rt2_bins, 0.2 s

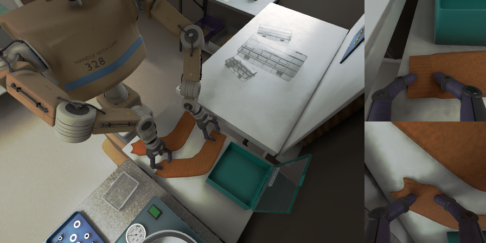R 473 -120 17, 37 -5 -93, 12 99 0, 29, tips 0 -23 146, 0 22 146. L 573 156 15, 67 10 -74, 15 -99 0, 29, tips 0 23 146, 0 -22 146. Base. Camera 704 -277 842, -33 40 -86, 77 63 0

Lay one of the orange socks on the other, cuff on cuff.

0 128 130 128 128 128 128 214 128 133 128 128 124 128 129 126 128 128 128 128 214 128 124 128 128 132 128 128 128 128
